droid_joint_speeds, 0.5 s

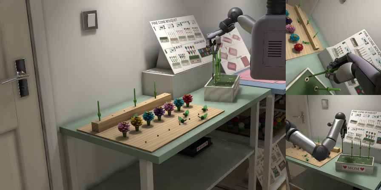R joints 148 123 64 115 -103 -86 -7, 354 -449 1006, 2 0 -100, 100 3 2, 6, tips 12 27 105, 21 45 106, 5 44 106, -8 35 49. Torso joints 768. Base. Camera -15 1337 1311, 37 -89 -27, -93 -38 -5

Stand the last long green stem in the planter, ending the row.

[-0.03, 0.04, -0.02, 0.00, -0.02, 0.05, -0.03, 1.00, 0.000, 0.000, 0.000, 0.000, 0.000, 0.000, 0.000, 0.000, 0.000, 0.000, 0.000, 0.000, 0.000, 0.000, 0.000, 0.000]
